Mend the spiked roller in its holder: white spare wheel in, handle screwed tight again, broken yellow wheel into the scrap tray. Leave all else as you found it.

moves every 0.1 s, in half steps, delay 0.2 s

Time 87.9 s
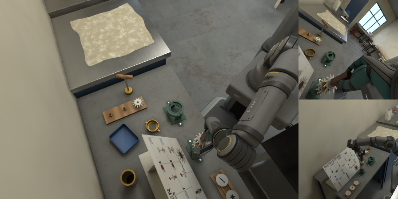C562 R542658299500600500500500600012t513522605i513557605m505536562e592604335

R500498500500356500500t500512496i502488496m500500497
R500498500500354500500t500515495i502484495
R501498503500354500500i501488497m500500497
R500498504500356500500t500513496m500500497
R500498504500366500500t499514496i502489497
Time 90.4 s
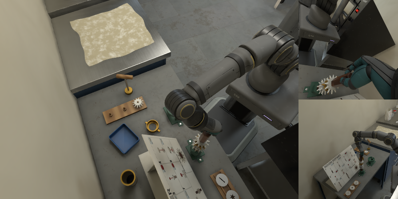C562 R542657300500600500599500485005t514527604i513552604m505538553e580607344

Rt500498500i500501500
Rt499498500i500502500
Rt499497500i500502500
Rt498491500i500508500m500499503
Rt498491500i500509500m500499506
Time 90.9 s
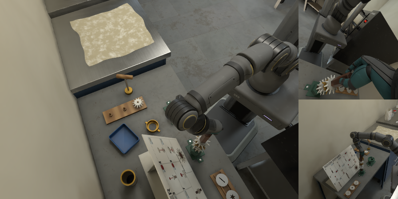C562 R542657299500600500600500502009t515524604i513555605m505538553e579609342

Rt498494500i500506500m500499506
Rt499498500i500502500m500500505
R500500500500504500500m500500504
R498500499500538500500
R497500501500582500500
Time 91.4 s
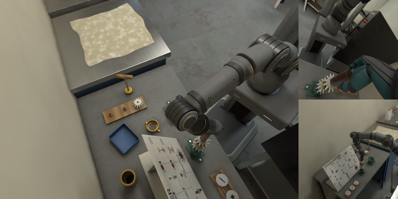C562 R542657299500600500600500502022t513515604i513563605m505536559e579609342

R497498501500618500500
R499498502500636500500
R500498500498642499500
R500498500497642501500
R499498502499642502500
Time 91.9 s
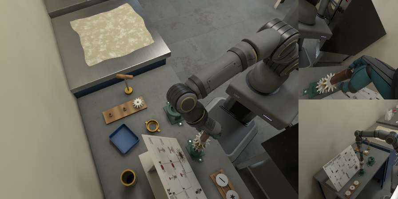C562 R542657299500600501586501449022t513515604i513563605m505536562e584601349

R499498502499642502500
R501498503500642500500
R501500503500642500500
R499498502499630502500
R498498499498612504500
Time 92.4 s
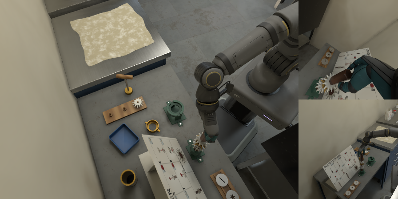C562 R542657299500600501500501400022t513515604i513563605m505536562e605588360

R499496497498598504500
R499498497499592502500
R499498497499590502500
R497498496501592503500
R497498496501602503500
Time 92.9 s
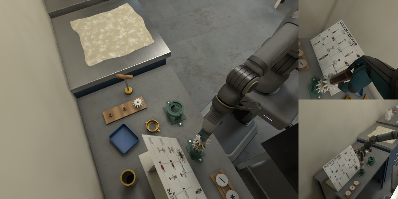C562 R542658299501600501426502433022t513515604i513563605m505536562e616585366

R496496498500618504500
R494496499500634504500
R496496500500642504500
R496498498501644503500
R498500499502644501500
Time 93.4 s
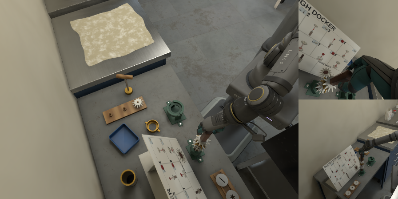C562 R542657299501600500400501503022t513515604i513563605m505536562e613586361

R500502500502628501500t500505500i500496500
R502502501503602499500
R502502501503568499500i500496500
Rt500504500i500496500
R499500502500486500500
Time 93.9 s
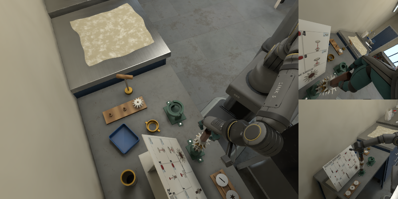C562 R542657299500600499445500584017t513519604i513561605m505536562e600594343

R499500502500430500500t500504500i500496500
R499498502500388500500t500502500i500498500
R501498503500366500500t500506499i501494499m500500498
R502498501500360500500t500511497i501490497m500500497
R501498503500358500500t500513496i501488496
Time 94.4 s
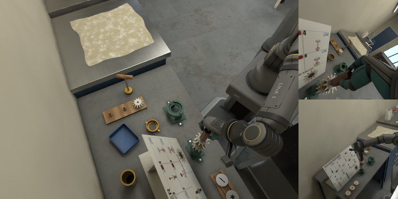C562 R542657299500600500432500574012t513522605i513557605m505536562e602592346

R499498502500364500500t500514496i502487496m500500497
R499498502500374500500
R499498502500386500500t500515496i502485496m500500497
R497498501497396501500
R495498502497402501500m500500497
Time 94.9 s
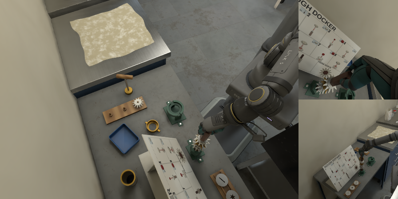C562 R542657299501600501401501484009t514524604i513555605m505536558e615586363

R495498502497406501500
R493498501498404499500
R494498499498398499500m500501498
R495498497496388498500
R497498496496376498500
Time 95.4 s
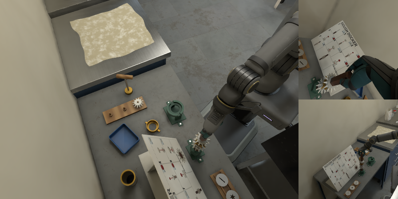C562 R542657299500600502437501423009t514524604i512555605m505536554e616585366

R497498496496366498500
R497498496496360498500
R496498498497358496500
R498498499499356497500
R497498501499358497500
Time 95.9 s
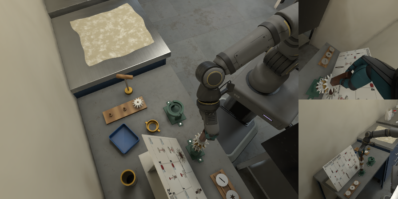C562 R542657299499600501520501402010t514524604i512555605m505537553e601589358

R499498502499358497500
R499498502501368498500t499515495i503485495
R499498502501390498500
R500498500501420498500t499509497i501491497
R500498500501456498500t500502500i499499500
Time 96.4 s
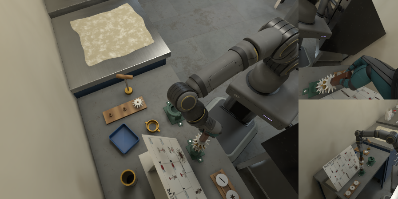C562 R542657299499600500594501465010t514524604i513555605m505537553e582603347

Rt501500500i500501500
Rt501499500i500501500
Rt500498500i500502500
Rt500497500i500502500
Rt499493500i500506500m500499503
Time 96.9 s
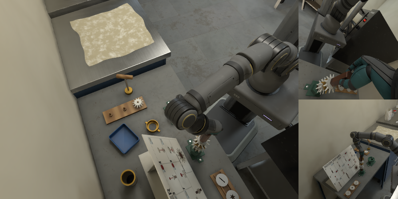C562 R542657299500600500600500500013t514522605i512557605m505537553e578609342

Rt499494500i500505500m500499506
Rt499496500m500499506
Rm500500505
R499500502500524500500m500500504
R501500503500566500500
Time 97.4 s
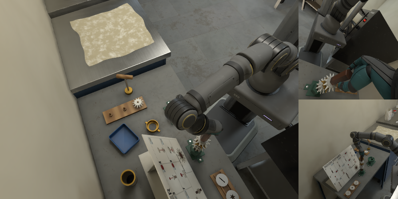C562 R542657299500600500600500500021t513516605i512563605m505536559e578609342

R501498503500608500500
R501496503500630500500
R500496500500638500500
R499498502500640500500
R499498502498642499500
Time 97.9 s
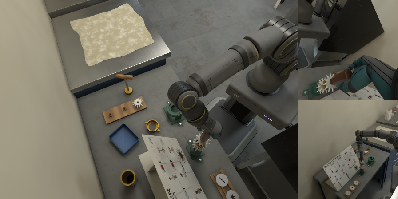C562 R542657299499600501583501444022t513515605i512563605m505536562e584601349

R499498502497642501500
R499498502499640502500
R499500502499640502500
R499500502500630500500
R500498500499616502500
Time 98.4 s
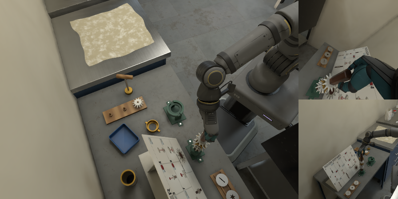C562 R542657299500600501495501400022t513515605i512563605m505536562e604588360

R501498498499602502500
R500496496498596504500
R500498496499592502500
R497496496501592503500
R496498498501602503500
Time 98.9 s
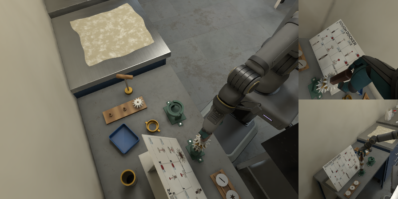C562 R542657300501600501424501435022t513515605i512563605m505536562e616585366

R495498497501618503500
R494496499500632504500
R494496499500638504500
R496498500501642503500
R498500499502642501500
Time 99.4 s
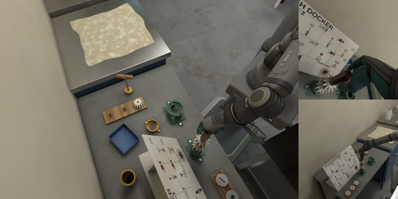C562 R542657299501600500400501509022t513515605i512563605m505536562e614586361

R500500500502628501500t500506500i500495500
R502500501504604500500
R502500501503570499500i500495500
R502500501503538499500t500505500i500495500
R500500500500492500500t500505500i500495500
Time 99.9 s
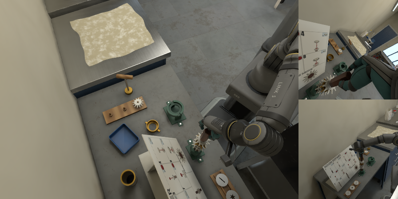C562 R542657299500600500446500584015t513520605i512559605m505536562e601594345

R499500502500438500500t500505500i501494500
R499500502500392500500t500503499i501496499
R501500503500368500500t500509497i502490497m500501499
R502500501500360500500t500515495i502485495m500500497
R502500501500360500500t500517495i502485495
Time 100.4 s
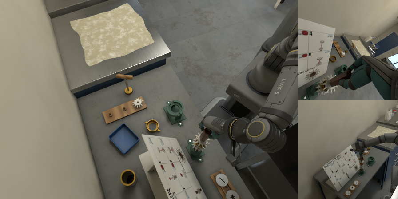C562 R542657299500600500424500565011t513522605i513556606m505536562e603592347

R499498502500366500500i502484495m500500497
R499500502500376500500m500500497
R499500502500386500500t501516495
R497500501500396500500m500500497
R496500500497402501500
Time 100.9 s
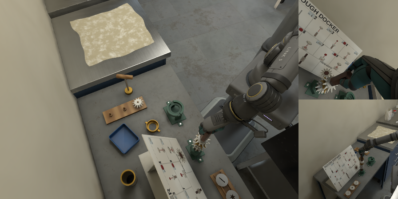C562 R543657299501600501403501475010t513524604i513555605m506536557e615586363

R495498502497406501500
R496500500498400499500t500516495m500501498
R494498499498392499500
R495498497496382498500
R495498497496372498500
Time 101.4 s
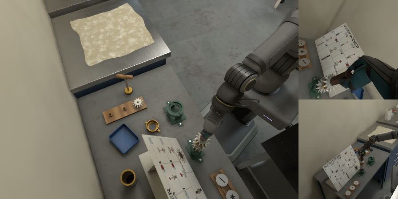C562 R543657300500600502443502418010t514524604i513555605m506537554e616585366

R496498498496364498500
R496498498496358498500
R498498499497358496500
R498498499499358497500
R500498500499358497500
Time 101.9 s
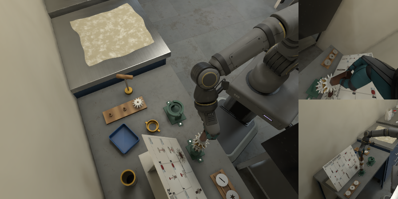C562 R542657299499600501533501406010t514524604i513555605m506537553e600589358

R499498502499358497500
R499498502501370498500
R497498501501394498500
R500498500501426498500t500509498i502491498
R500498500501460498500t500501500i500499500
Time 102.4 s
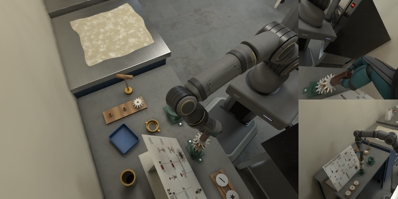C562 R542657299499600500597501476010t514524604i512555605m506537553e582603347

Rt500499500i500501500
Rt500499500i500501500
Rt500498500i500502500
Rt500498500i500502500
Rt499494500i500506500m500499503
Rm500499506
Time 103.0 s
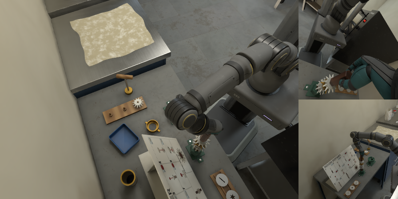C562 R542657299500600500600500500014t514521605i512558606m506537553e578609342

Rm500499506
Ri500501500m500500505
R500500500500524500500m500500503
R500500500500568500500m500500502
R502500501500610500500
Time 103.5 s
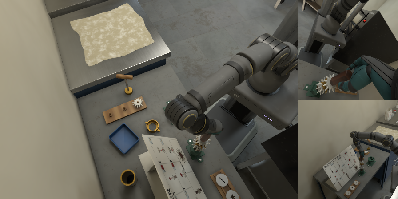C562 R542657299500600500600500500021t513516605i512563606m506536560e578609342

R501498503500634500500
R501498503500644500500
R499498502499646502500
R499498502499646502500m500500501
R499498502499644502500
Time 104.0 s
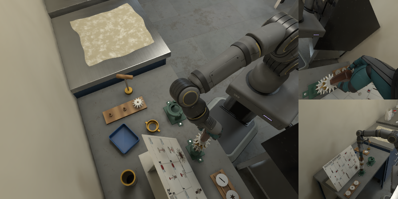C562 R542657299500600501576501435022t513516605i512563606m506536562e587598352

R499498502497642501500
R499498502497638501500
R499498502499630502500
R500498500499616502500
R499498497499602502500
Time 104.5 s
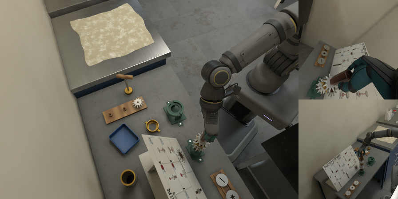C562 R542657299500600501483501401022t513516605i512563606m506536563e608587362

R499498497499596502500
R497498496499594502500
R497496496500594504500
R497498496500600504500
R496496498500616504500
